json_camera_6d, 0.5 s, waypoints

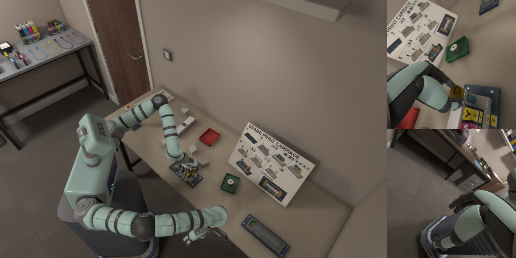R 11 492 1083, 1 66 75, -95 24 -20, 63, tips 13 2 105, 18 77 106, 3 77 105. L -2 242 1419, 2 67 74, -100 7 -4, 12, tips 12 -22 104, 12 -55 106, 5 -38 52. Base. Camera 1314, -1 -67 -74
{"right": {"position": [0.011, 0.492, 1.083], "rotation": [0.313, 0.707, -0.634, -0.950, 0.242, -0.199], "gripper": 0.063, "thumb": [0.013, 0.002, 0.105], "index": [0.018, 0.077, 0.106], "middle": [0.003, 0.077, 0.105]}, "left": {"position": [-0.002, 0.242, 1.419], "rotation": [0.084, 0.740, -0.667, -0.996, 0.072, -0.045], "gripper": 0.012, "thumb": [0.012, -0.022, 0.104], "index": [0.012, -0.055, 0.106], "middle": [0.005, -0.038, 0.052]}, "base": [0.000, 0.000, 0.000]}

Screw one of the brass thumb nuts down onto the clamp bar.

{"right": {"position": [0.011, 0.492, 1.083], "rotation": [0.310, 0.705, -0.638, -0.951, 0.237, -0.199], "gripper": 0.064, "thumb": [0.013, 0.001, 0.105], "index": [0.018, 0.077, 0.105], "middle": [0.003, 0.077, 0.105]}, "left": {"position": [-0.001, 0.239, 1.416], "rotation": [0.323, 0.701, -0.636, -0.946, 0.248, -0.207], "gripper": 0.016, "thumb": [0.012, -0.019, 0.104], "index": [0.013, -0.058, 0.106], "middle": [0.005, -0.037, 0.053]}, "base": [0.000, 0.000, 0.000]}
